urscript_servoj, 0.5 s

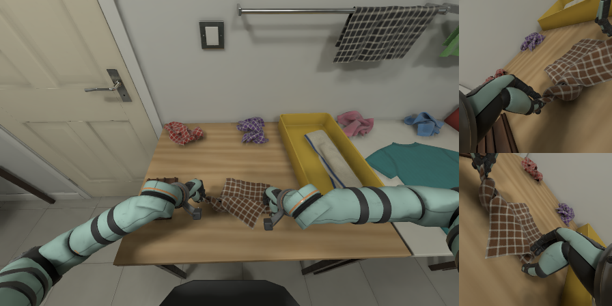R joints 57 58 -72 138 60 -97 112, 370 -125 51, -9 1 -100, 98 20 -8, 29, tips 13 18 105, 17 60 106, 3 61 106. L joints 31 40 -42 131 53 -100 89, 401 92 51, -3 -17 -98, -98 21 0, 0, tips 15 -40 103, 19 -45 106, 4 -32 101. Torso joints 235. Base. Head 0 40. Camera 148 0 558, 67 0 -74, 0 -100 0
servoj([1.0015, 1.0177, -1.2508, 2.4063, 1.0499, -1.6911, 1.9628]) # right
rq_move(162) # right
set_thumb([0.013, 0.018, 0.105]) # right
set_index([0.017, 0.060, 0.106]) # right
set_middle([0.003, 0.061, 0.106]) # right
servoj([0.5381, 0.6954, -0.7253, 2.2928, 0.9326, -1.7455, 1.5451]) # left
rq_move(255) # left
set_thumb([0.015, -0.040, 0.103]) # left
set_index([0.019, -0.045, 0.106]) # left
set_middle([0.004, -0.032, 0.101]) # left
set_torso([0.235])
set_base([0.000, 0.000, 0.0000])
set_head([-0.0010, 0.7012])

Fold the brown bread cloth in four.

servoj([0.9784, 0.9242, -1.3148, 2.4473, 0.8880, -1.6919, 1.8555]) # right
rq_move(108) # right
set_thumb([0.013, 0.009, 0.105]) # right
set_index([0.017, 0.069, 0.106]) # right
set_middle([0.003, 0.069, 0.106]) # right
servoj([0.5375, 0.6947, -0.7264, 2.2912, 0.9313, -1.7445, 1.5444]) # left
set_thumb([0.017, -0.068, 0.085]) # left
set_index([0.015, -0.018, 0.092]) # left
set_middle([0.005, -0.027, 0.098]) # left
